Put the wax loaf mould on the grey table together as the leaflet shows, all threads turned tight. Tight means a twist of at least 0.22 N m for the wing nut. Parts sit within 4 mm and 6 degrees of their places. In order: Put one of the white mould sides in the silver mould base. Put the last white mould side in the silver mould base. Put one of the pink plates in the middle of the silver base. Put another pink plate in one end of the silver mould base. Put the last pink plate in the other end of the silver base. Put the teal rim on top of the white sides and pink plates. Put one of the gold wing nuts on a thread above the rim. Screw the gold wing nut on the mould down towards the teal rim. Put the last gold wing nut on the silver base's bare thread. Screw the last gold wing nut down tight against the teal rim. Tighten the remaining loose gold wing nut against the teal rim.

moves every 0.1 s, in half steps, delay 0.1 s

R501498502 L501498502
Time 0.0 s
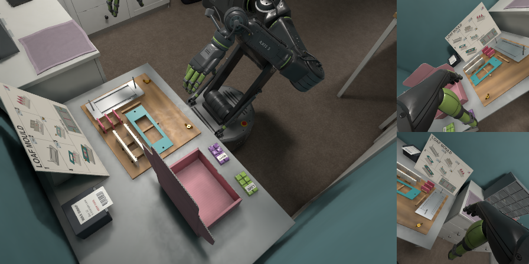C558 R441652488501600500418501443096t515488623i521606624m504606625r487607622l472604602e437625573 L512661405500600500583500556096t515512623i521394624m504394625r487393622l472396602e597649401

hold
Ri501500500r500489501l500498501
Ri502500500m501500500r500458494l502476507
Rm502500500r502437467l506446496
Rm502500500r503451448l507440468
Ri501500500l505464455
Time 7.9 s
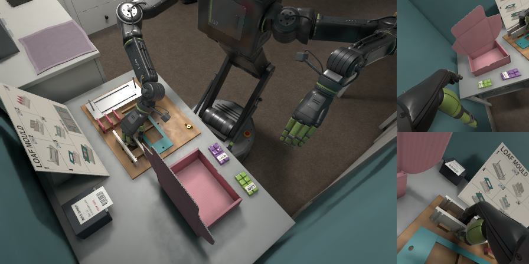C558 R451719377496600495423493436012t515532624i524559626m506559626r490540566l478539559e446646464 L583661358500600499563500578096t515512623i521394624m504394625r487393622l472396602e658624422

Rt500507499i499498499m500498499
Rt501513497i499496498m500496498r500500497l501500497
Rt502516495i499494498m500494497
R498498501i499494498m500494497r500500497
Rt502516495i499493498m500493497r500500497l501500498
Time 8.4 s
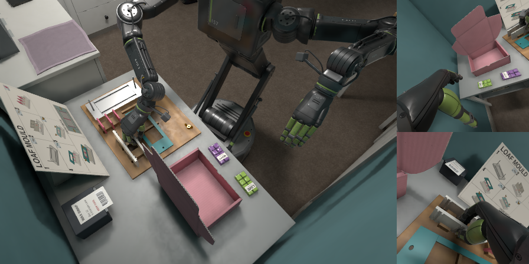C558 R451719377496600495423494436007t515535624i523557625m506557625r491540563l479539557e446646464 L583661358500600499563500578096t515512623i521394624m504394625r487393622l472396602e658624422

R498496501t502516494l501501498
R498488501m499494497r500500497l500500498
R498476501r499500497l500500498
R498454501e495468505
R499436506500496500500r500501498l500501498
R493436519500486500500
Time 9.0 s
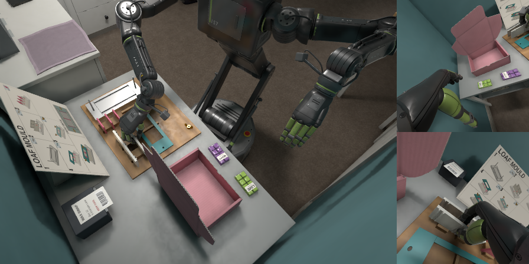C558 R451714377495600495423493436006t515536624i524557625m506557625r490540559l479540553e445643465 L582661358500600500563500578096t515512623i521394624m504394625r487393622l472396602e658624422

R484442533500474500500t502513495i499494497m500494497r500501498l500501498
R473460553500458500500t502515495i499493497r499501499
R465478568500442498500l500501499e438476596
R458490578500432498500r500502499
R460496581500430500500
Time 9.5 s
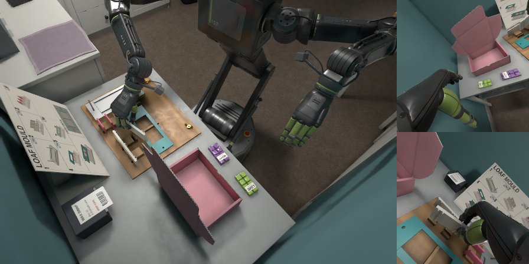C558 R444702389498600494452494413006t515536624i524557625m506557624r490541557l478541551e430633487 L582661358500600499563500578096t515512623i521394624m504394625r487393622l472396602e658624422

R464500574500436500500e467486593
R470500563500444500500e482480568
R470498557500450500500e486494558
R470498555502452500500e486520558
R470500555502452500500e487546554
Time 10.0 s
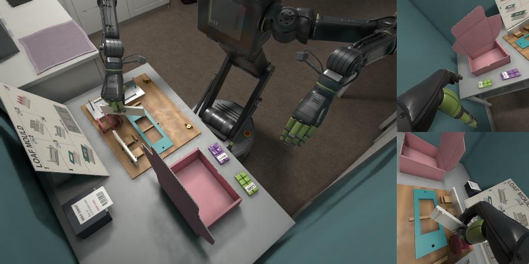C558 R435702407500600493503493400006t515536624i524557625m507557624r490543556l478542551e423633508 L583661358500600499563501578096t515512623i521394624m504394625r487393622l472396602e658624422

R470500557500450500500e490558551 L499496504
R466512566500444500500
R465524570500440500500
R471534559500446502500
R479542546500458502500
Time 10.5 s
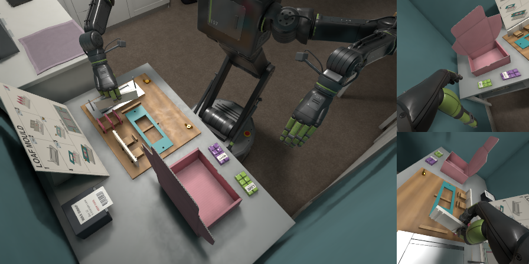C558 R427705421503600495545494411006t515536624i524557625m507557624r490543556l478542551e422644517 L582661358500600499563500578096t515512623i521394624m504394625r487393622l472396602e658624422

R490536526500474500500
R495524511
R499510504
hold
hold
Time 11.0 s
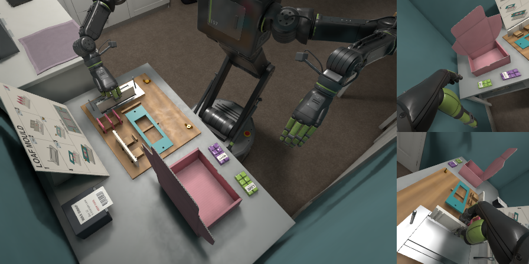C558 R424713427504600495563494422006t515536624i524557625m507557624r490543556l478542551e423650517 L582661358500600499563500578096t515512623i521394624m504394625r487393622l472396602e658624422

hold
R500498502500498500500
R501500504498498500500
R503502505496498499500
R502502507496498499500
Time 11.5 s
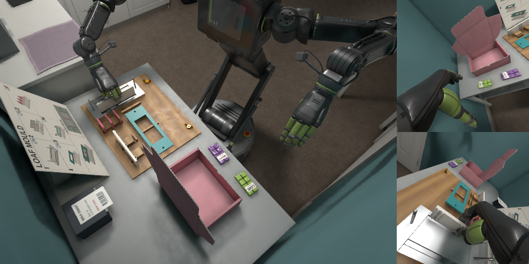C558 R424714428504600494564493423006t515536624i524557625m507557624r490543556l478542551e423650518 L582661358500600499563500578096t515512623i521394624m504394625r487393622l472396602e658624422

R502504507496498499500
R501504506
R501504504496498499500
R501502502
R501504502
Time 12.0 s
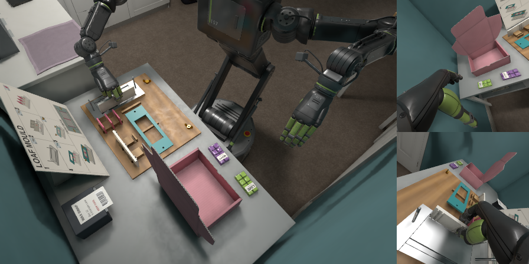C558 R424715428505599491565490424006t515536624i524557625m507557624r490543556l478542551e423652519 L582661358500600499563500578096t515512623i521394624m504394625r487393622l472396602e658624422

R501504502
R501504502
R500502502
R500502502
R501502502
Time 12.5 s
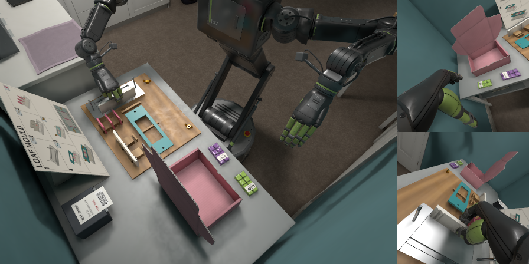C558 R424717428506599491565490424006t515536624i524557625m507557624r490543556l478542551e423653519 L582661358500600499563500578096t515512623i521394624m504394625r487393622l472396602e658624422

R501502502
hold
R500500502
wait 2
Rt501508498i499496499m500497499
Rt500501500i500499500m500499500
Rt500498500i500502500m500502500
Rt500497500i500504500m500504500
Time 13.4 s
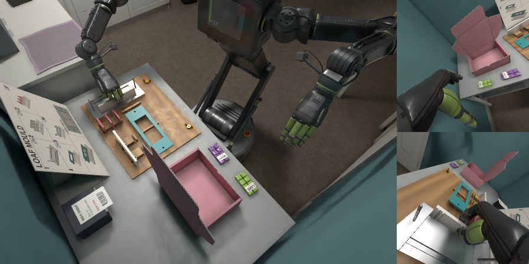C558 R424717428505599491565490424008t515535624i524558625m507557625r490543556l478542551e423653519 L582661358500600499563500578096t515512623i521394624m504394625r487393622l472396602e658624422

Rt500496500i500505500m500505500
hold
Rt500497500i500503500m500503500r500498503l500499501
Rr500498506l500498505
R501494502r500499504l500499504
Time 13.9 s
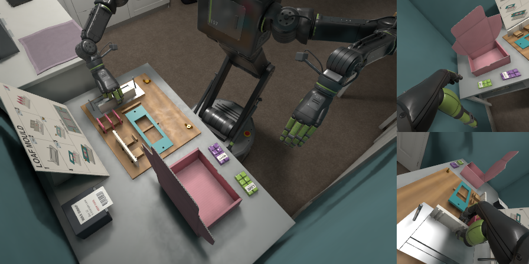C558 R424717428505599491565490424018t515530624i524563625m507563625r490542557l478541551e423653519 L582661358500600499563500578096t515512623i521394624m504394625r487393622l472396602e658624422

R501484502r500500502l500499502
R500472502r500500502l501498503
R500460502
R502460500500502500500t500499500i500501500m500502500r500500502e497478503
R504472493500508500500r500500502l500500501e498478501
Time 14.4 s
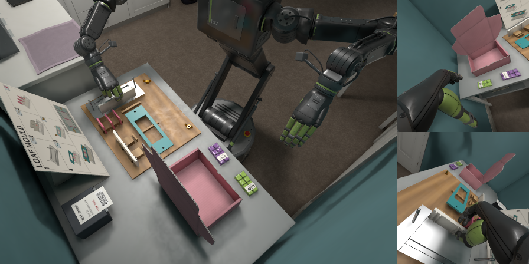C558 R424711428505599491565490424020t515529624i524564625m507564625r490541563l479538557e422650520 L582661358500600499563500578096t515512623i521394624m504394625r487393622l472396602e658624422

R507486479500518500500t500499500m500501501r500500502l500501501
R514496460502532499500r500500502
R517498445502546500500l500501501
R522498433502554500500
R523496429500556500500e502454451
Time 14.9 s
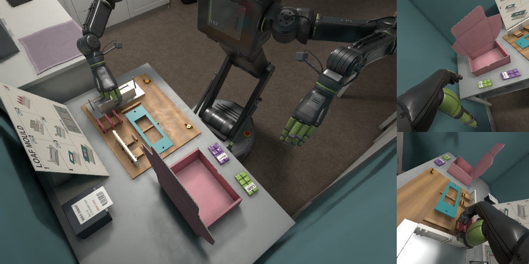C558 R427709420504600492546491411022t515528624i524565625m507566626r490541565l479539559e422647517 L582661358500600499563500578096t515512623i521394624m504394625r487393622l472396602e658624422

R522496433500554500500e507444438
R518496441500550500500e512448435
R518498443500546500500e515466438
R519498439500550500500e517496438
R521496431500558500500e521528431 Le500498500
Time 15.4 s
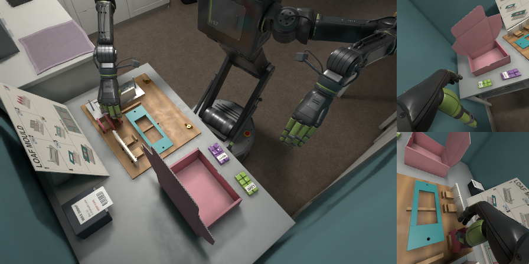C558 R433709401499600493496493400022t515528624i524565625m507566626r490541565l478539559e426636498 L583661358500600500563500578096t515512623i521394624m504394625r487393622l472396602e658624422

R521496423500566500500e528536416
R523494413500572500500e546522394
R525500412500572498500e567520383
R523498421500564500500e573518394
R519498437500554500500e573514409 Le500498500
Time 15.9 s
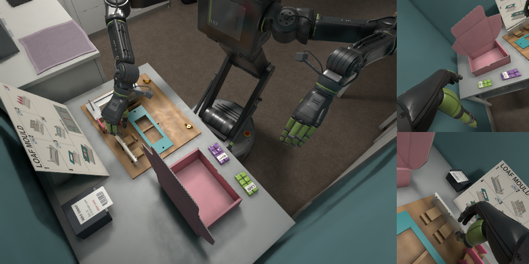C558 R440709378497600495440494420022t515528624i524565625m507566626r490541565l478539559e439642471 L582661358500600500563500578096t515512623i521394624m504394625r487393622l472396602e658624422

R514504460500538500500
R507506479498522500500
R501508494
hold
hold
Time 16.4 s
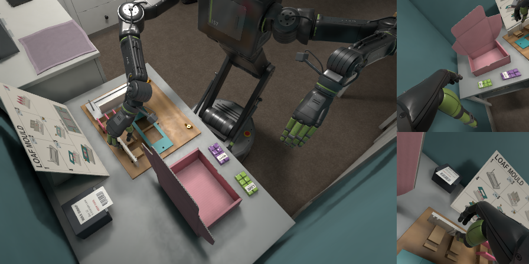C558 R442710370496600496423494437022t515528624i524565625m507566626r490541565l478539559e448645462 L583661358500600499563500578096t515512623i521394624m504394625r487393622l472396602e658624422

hold
R500508502
R498518501
R498528501
R500532502
